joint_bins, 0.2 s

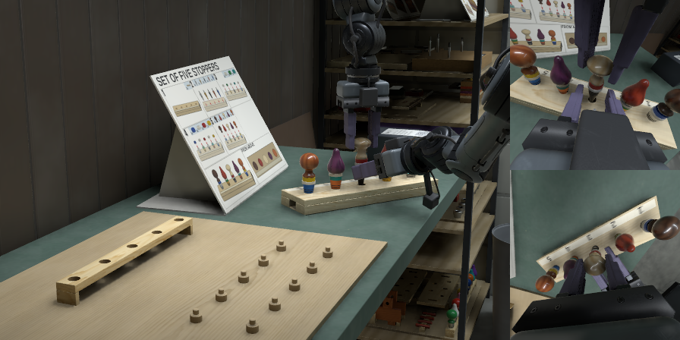R joints 78 23 -103 93 -73 -12 47, 448 -100 121, -1 0 -100, -93 -37 1, 38. L joints 31 22 -98 88 34 -21 42, 434 -90 64, 70 -62 -36, -67 -75 0, 43. Torso joints 687. Base. Camera 370 1478 439, 18 -96 -23, -98 -18 -1

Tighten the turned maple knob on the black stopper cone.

128 128 128 128 128 128 128 77 129 124 130 122 124 129 130 7 128 128 128 128
